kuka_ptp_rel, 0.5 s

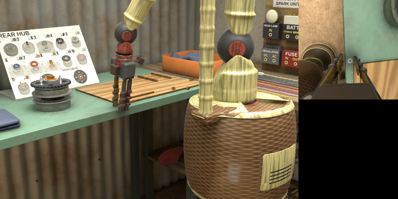R joints -48 -4 37 117 -18 23 -33, 339 295 857, 18 2 -98, 97 13 18, 36. Torso joints 152. Base. Camera -975 1071 1306, 79 -55 -27, -57 -82 -1

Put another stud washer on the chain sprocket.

PTP_REL {A1 -1.04, A2 -1.08, A3 0.34, A4 0.99, A5 -0.45, A6 -0.08, A7 1.47}
GRIP(35.1)
